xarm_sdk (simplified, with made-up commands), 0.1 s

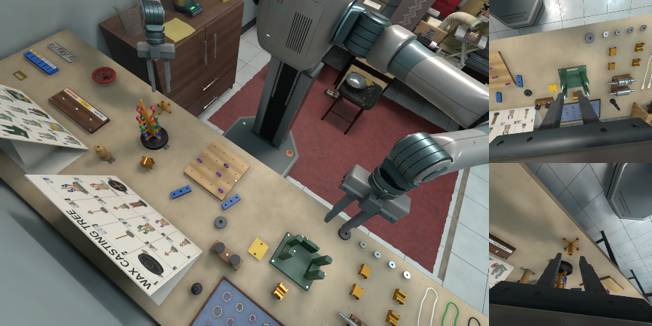R 470 -327 942, 39 33 -86, -65 76 0, 45. L 606 453 1121, 26 0 -97, 0 100 0, 35. Base. Camera 906 287 1696, -44 -18 -88, -58 81 12
right.set_servo_cartesian([470.0, -326.9, 942.0, -180.0, 30.4, -139.7])
right.set_gripper_position(300)
left.set_servo_cartesian([605.6, 453.5, 1120.5, 179.8, 15.0, 179.9])
left.set_gripper_position(230)
base.move(0.0, 0.0, 0.0)

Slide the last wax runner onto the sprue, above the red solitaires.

right.set_servo_cartesian([476.3, -323.1, 923.8, -180.0, 30.4, -139.7])
left.set_servo_cartesian([605.8, 453.4, 1120.5, 179.9, 15.0, 179.9])
base.move(0.0, -0.1, 0.0)
